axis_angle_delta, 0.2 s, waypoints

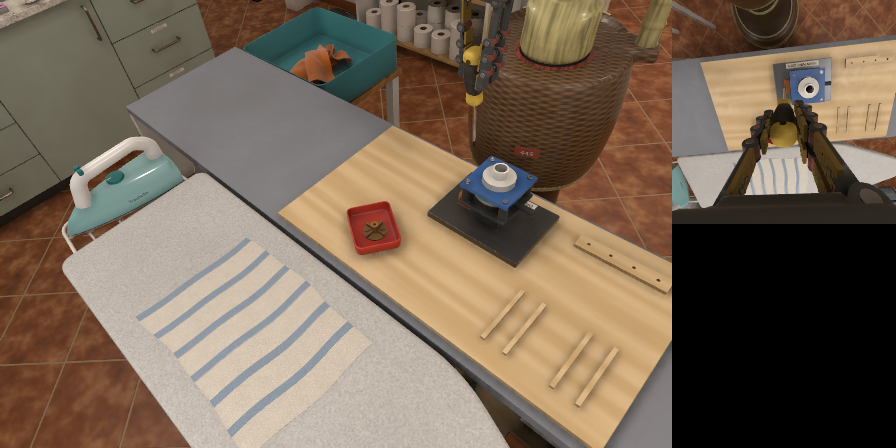R 503 -92 320, -1 1 -100, 42 91 1, 31. Camera 1192 33 747, -56 -35 -75, -41 90 -12

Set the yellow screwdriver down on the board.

position: -0.8 -7.0 -0.2; rotation: -0.11 -0.04 -0.99 25.2; gripper: 2.2
